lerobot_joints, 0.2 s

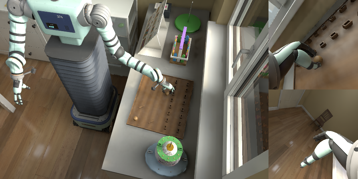R joints 33 14 -25 115 57 -133 87, 456 -100 337, 0 0 -100, 100 0 0, 81, tips 13 -10 103, 18 89 104, 3 90 105. L joints -3 8 70 77 5 -58 43, 95 675 39, 0 -1 -100, 6 -100 1, 30, tips 13 -18 105, 17 -61 106, 3 -61 105. Torso joints 412. Base. Camera 924 659 1405, -50 -14 -85, -22 98 -3
{"right_j1.pos": 32.8, "right_j2.pos": 14.3, "right_j3.pos": -25.2, "right_j4.pos": 115.1, "right_j5.pos": 56.6, "right_j6.pos": -133.3, "right_j7.pos": 86.7, "right_grip.pos": 100, "right_thumb_x.pos": 12.7, "right_thumb_y.pos": -10.4, "right_thumb_z.pos": 103.3, "right_index_x.pos": 17.8, "right_index_y.pos": 89.0, "right_index_z.pos": 104.3, "right_middle_x.pos": 3.4, "right_middle_y.pos": 89.6, "right_middle_z.pos": 105.3, "left_j1.pos": -3.0, "left_j2.pos": 8.1, "left_j3.pos": 70.4, "left_j4.pos": 76.6, "left_j5.pos": 4.9, "left_j6.pos": -57.9, "left_j7.pos": 43.5, "left_grip.pos": 37, "left_thumb_x.pos": 13.1, "left_thumb_y.pos": -18.4, "left_thumb_z.pos": 105.0, "left_index_x.pos": 17.4, "left_index_y.pos": -61.1, "left_index_z.pos": 105.5, "left_middle_x.pos": 3.5, "left_middle_y.pos": -61.1, "left_middle_z.pos": 105.2, "t1.pos": 412.2, "forward.pos": 0.0, "left.pos": 0.0, "turn_left.pos": 0.0}

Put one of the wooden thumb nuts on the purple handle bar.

{"right_j1.pos": 32.8, "right_j2.pos": 14.3, "right_j3.pos": -25.2, "right_j4.pos": 115.2, "right_j5.pos": 56.6, "right_j6.pos": -133.3, "right_j7.pos": 86.7, "right_grip.pos": 100, "right_thumb_x.pos": 12.6, "right_thumb_y.pos": -10.3, "right_thumb_z.pos": 103.3, "right_index_x.pos": 17.8, "right_index_y.pos": 89.0, "right_index_z.pos": 104.3, "right_middle_x.pos": 3.4, "right_middle_y.pos": 89.6, "right_middle_z.pos": 105.3, "left_j1.pos": -2.9, "left_j2.pos": 8.5, "left_j3.pos": 69.9, "left_j4.pos": 73.5, "left_j5.pos": 3.0, "left_j6.pos": -54.3, "left_j7.pos": 43.9, "left_grip.pos": 25, "left_thumb_x.pos": 13.2, "left_thumb_y.pos": -24.3, "left_thumb_z.pos": 105.0, "left_index_x.pos": 17.4, "left_index_y.pos": -55.1, "left_index_z.pos": 105.5, "left_middle_x.pos": 3.5, "left_middle_y.pos": -56.2, "left_middle_z.pos": 105.2, "t1.pos": 412.2, "forward.pos": -0.1, "left.pos": 0.1, "turn_left.pos": 0.0}
